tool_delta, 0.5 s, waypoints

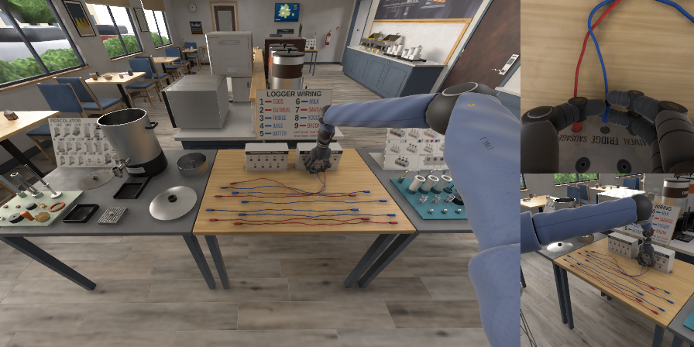R 323 676 824, 1 100 6, -100 1 -1, 1, tips 0 -14 159, 15 9 160, -15 12 161. Base. Camera 711, 0 64 77, 100 0 0

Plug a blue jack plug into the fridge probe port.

R490500500500500500499t500516489i500487492m500484491 B500500500
